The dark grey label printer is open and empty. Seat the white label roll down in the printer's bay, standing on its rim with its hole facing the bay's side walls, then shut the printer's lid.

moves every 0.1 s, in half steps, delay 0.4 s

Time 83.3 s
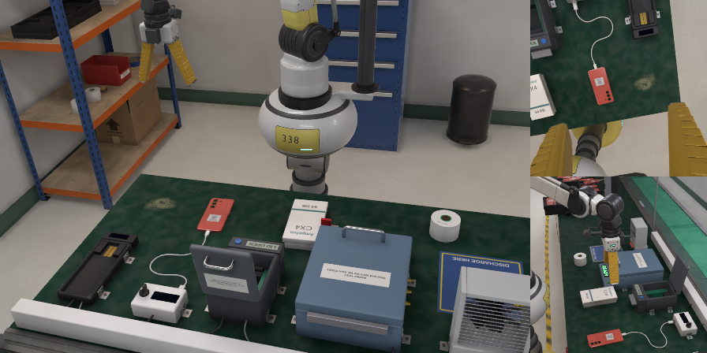C532 R426641603500600500404500527111e509550671

hold
R513506498502496500500
R531514496504488501500
R557526490508478503500
R578536486509470506500
R588540484511466506500
R590542486511464506500
R586542485511462504500
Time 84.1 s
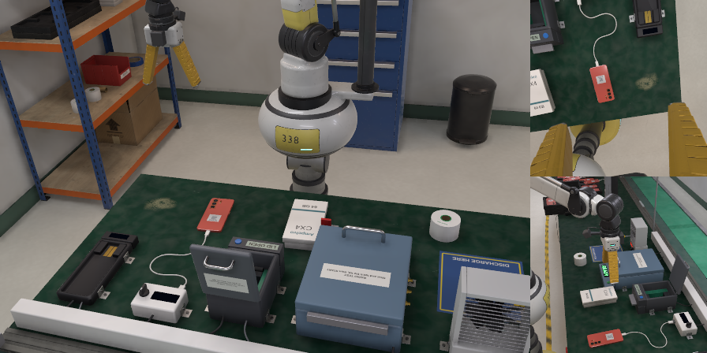C532 R430643602499600502402499521111e510550671

R584538485511462504500
R582538485509462504500
R582538486509464504500
R578536486509464506500
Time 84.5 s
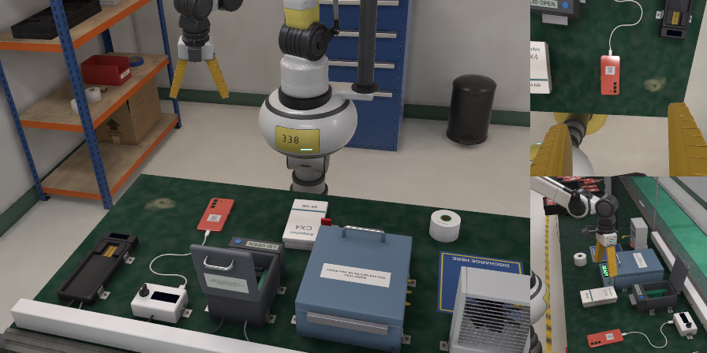C532 R449652599492599509400493495111e516549674

R576536485507462505500
R576536485508462503500
R576536487508462503500
R576536485507462505500
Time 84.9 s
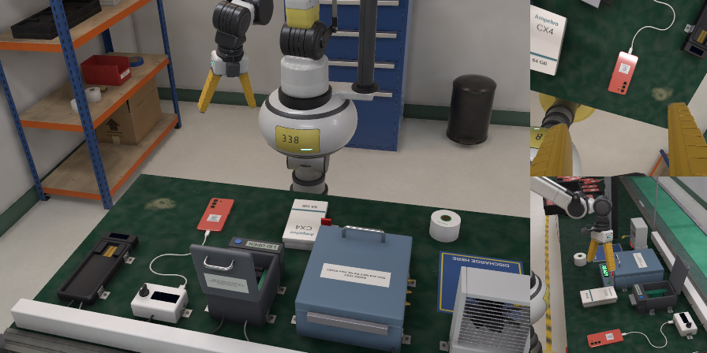C532 R466660596484598514406489467111e518549675

R576536485507462507500
R574534485507464505500
R574534485507464505500
R572534485505462507500
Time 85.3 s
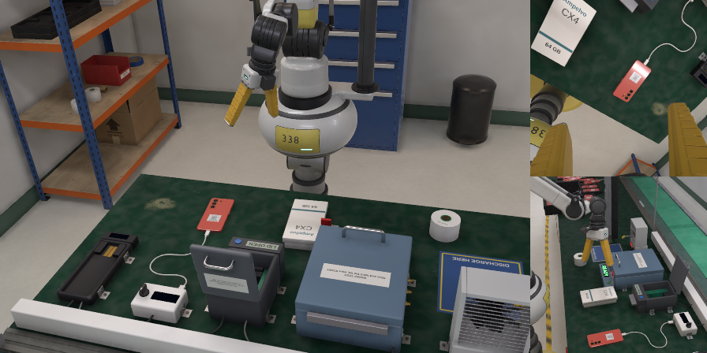C532 R482668594475596513420487441111e519549674

R576536483505462507500
R576536483505462507500
R578536484507462507500
R580538484505462507500
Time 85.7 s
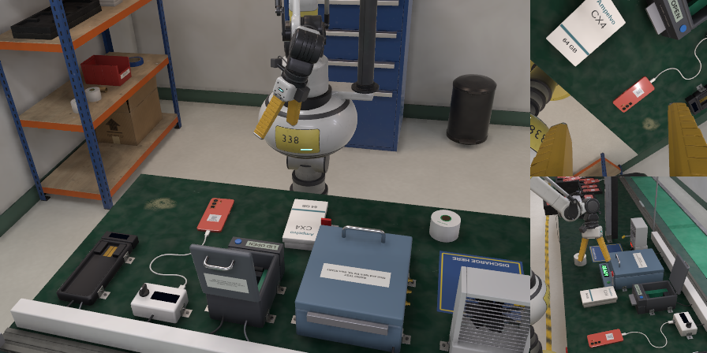C532 R498675591465593510440486421111e520550668

R581538482504462509500
R582540483504462509500
R586540483504464509500
R589540482504464509500
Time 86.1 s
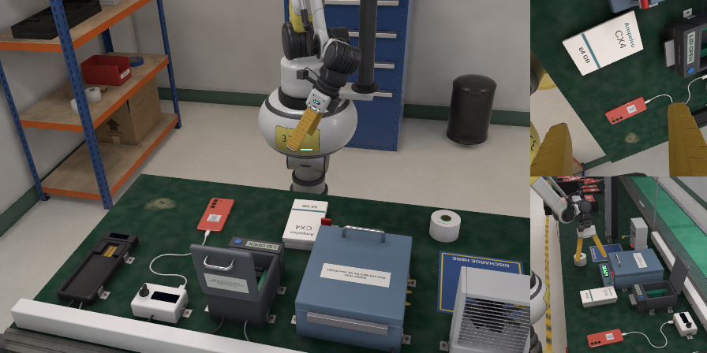C532 R512682588457590503463485408111e525552658

R591542480504464511500
R595546481502464513500
R597546481502464513500
R601546480502464513500
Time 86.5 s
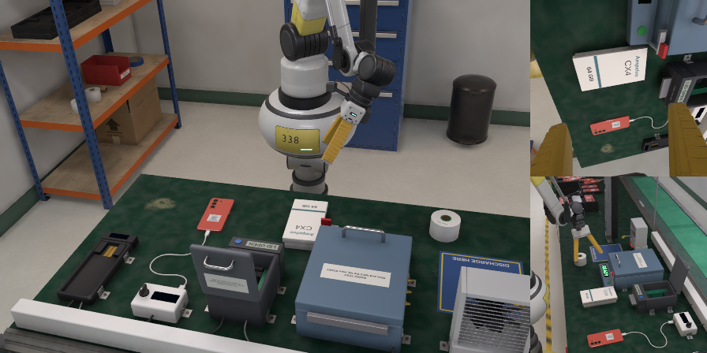C532 R532691585450586491494486401111e536556647

R604548478502468513500
R604548478500470512500
R603546480499472514500
R601546482499474514500
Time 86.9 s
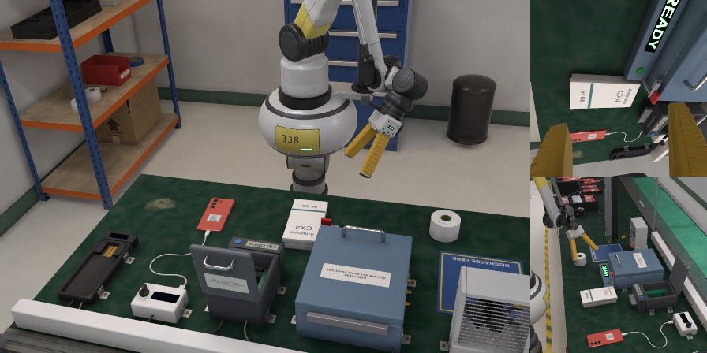C532 R550699581445581479519488403111e553565638

R601548480499474514500
R603548480499476514500
R603546480498478512500
R601544480498480512500
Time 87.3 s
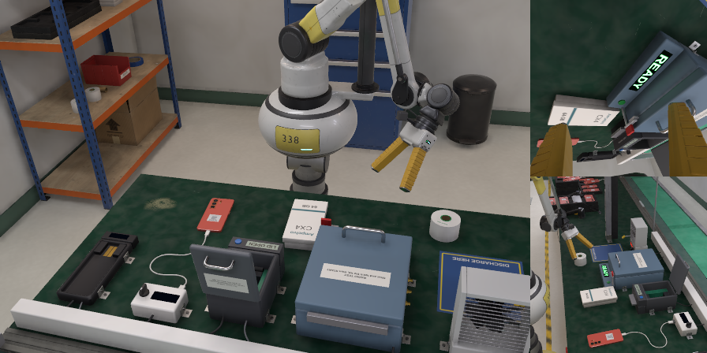C532 R575711577442574465544492410111e571579634

R599544480498482512500
R588540484496484511500
R570532486497488508500
R544520492499492504500
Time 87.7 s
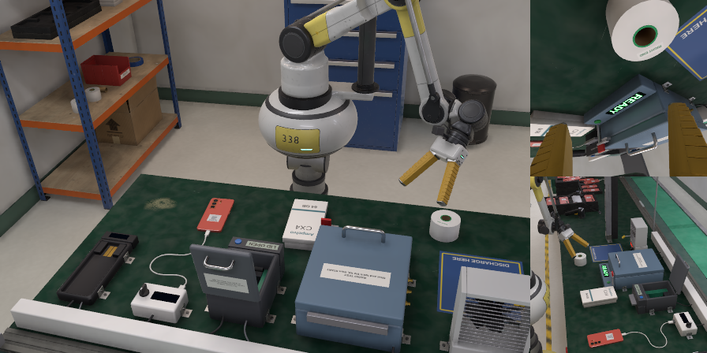C532 R597721573442567455559497419111e586595634

R517508497
hold
hold
R500504500
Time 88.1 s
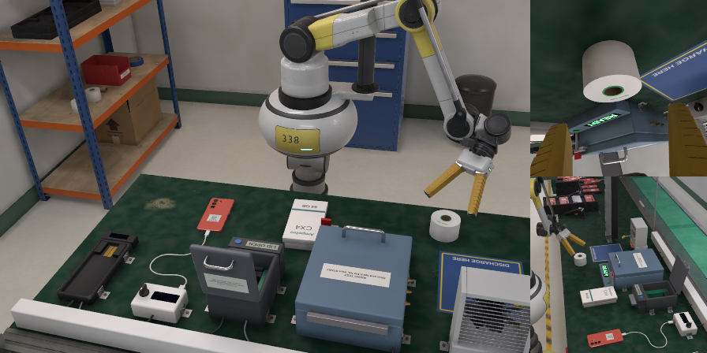C532 R614728570441562448566500425111e596610636

R497522504
R494544509
R494562509
R497568506
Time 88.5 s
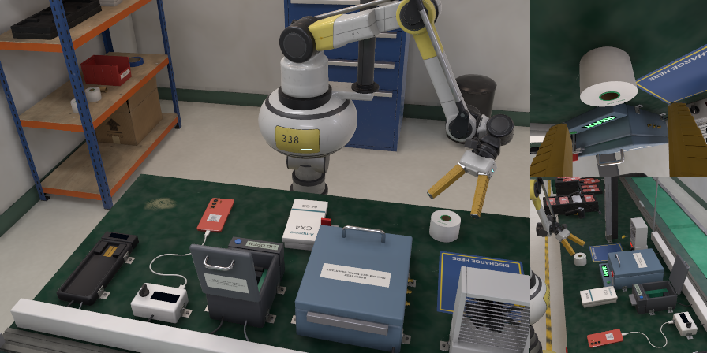C532 R615729569441562447567500426111e597612636

R500558502500500500500
R500544502
R500524502
hold
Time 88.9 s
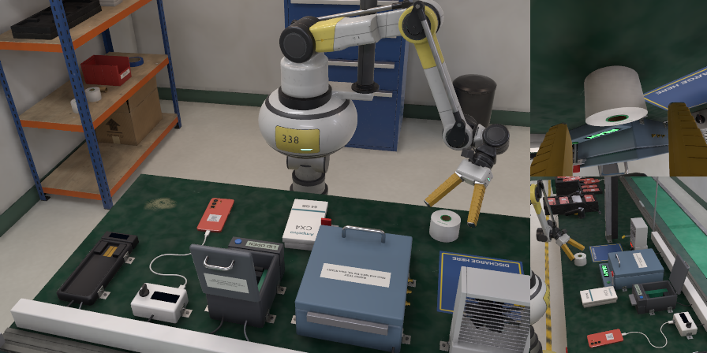C532 R614739571441562447567500426111e599619635

hold
R500498498500500500460
R500500498500500500460
R500500500500500500460
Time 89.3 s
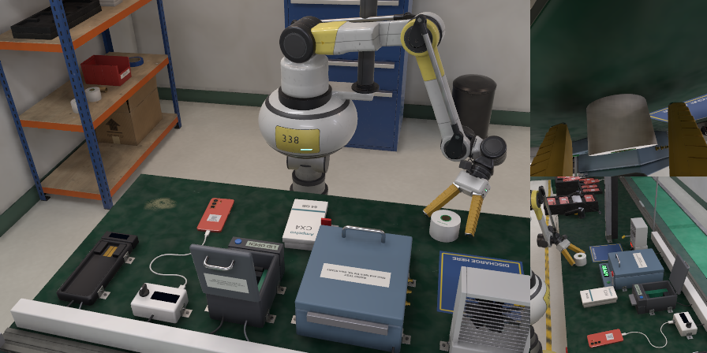C532 R614747571441561447567500426111e601627635

hold
hold
R500500500500500500471
hold
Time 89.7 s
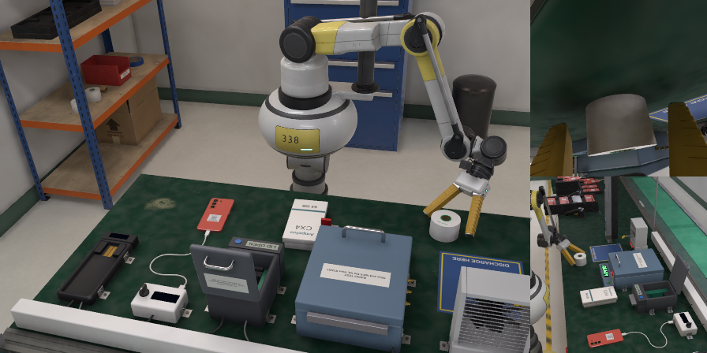C532 R614747571441561447567500426111e601627634

hold
hold
hold
hold
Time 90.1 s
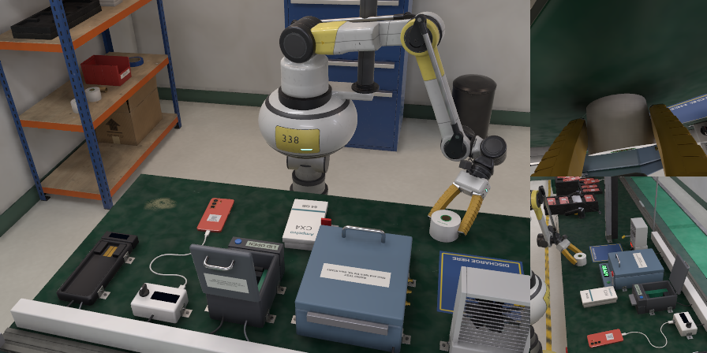C532 R614746571442561447567500426076e601627635

hold
R500480500502500498500
R500454500
R498424500507500495500
R500402500511500494500
R498392500516500491500
R494392499516500491500
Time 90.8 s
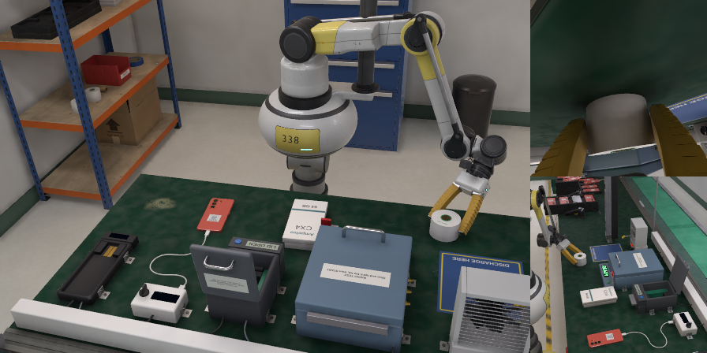C532 R614745571442562447567500426076e600625635

R477396492516502489500
R460402485517506487500
R438416474519512483500
R421432467517516483500
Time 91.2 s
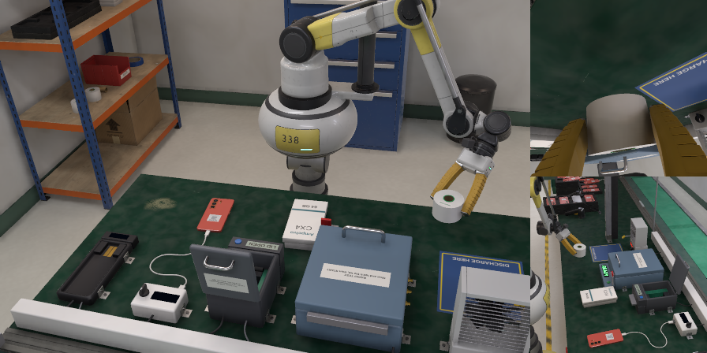C532 R614726571445569453567503426076e594605636

R409452463515520484500
R403462462513522484500
R400474459511524484500
R398482459511524484500
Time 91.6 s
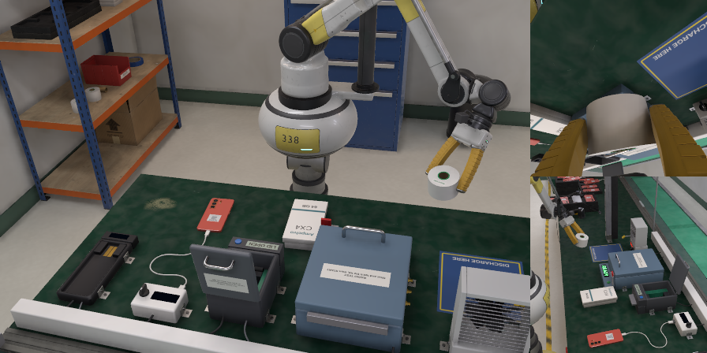C532 R608708569450578463565506425076e578584636

R400490459509524485500
R398494459507526485500
R396498459505526485500
R398500459504524487500
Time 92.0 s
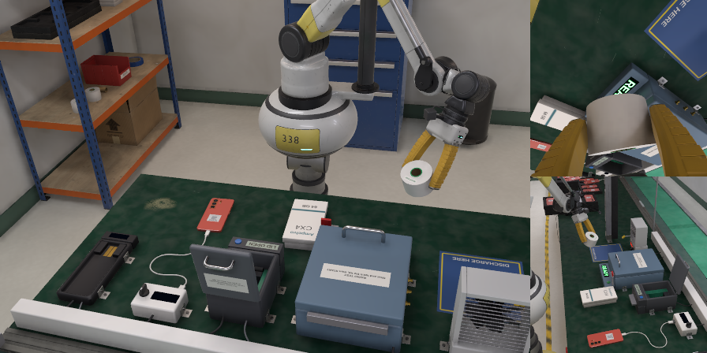C532 R586697560457589482552508415076e562573632

R398504457503526486500
R398506457503526486500
R398508457501526486500
R400510457499524486500
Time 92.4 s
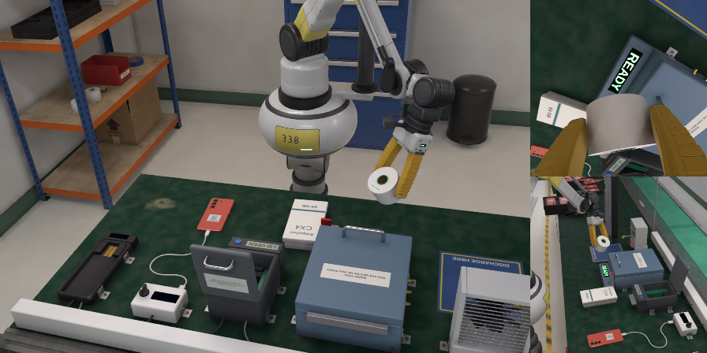C532 R565696551466594495537508407076e548571627

R400510457499524486500
R398510457499524486500
R398510457497522485500
R398510457496522487500
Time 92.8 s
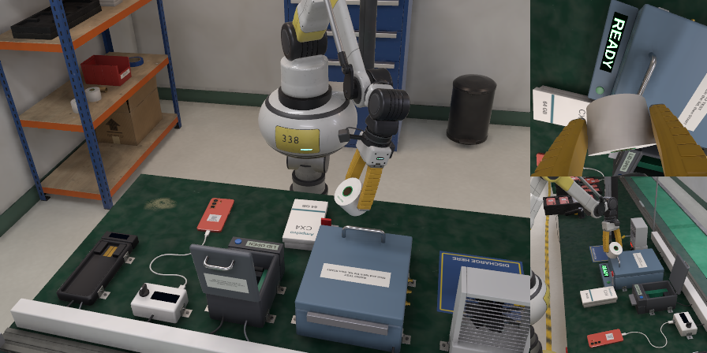C532 R546697543476597502522508403076e536572621

R398508459496522487500
R396510457494522487500
R398510457492520486500
R398510457492520486500
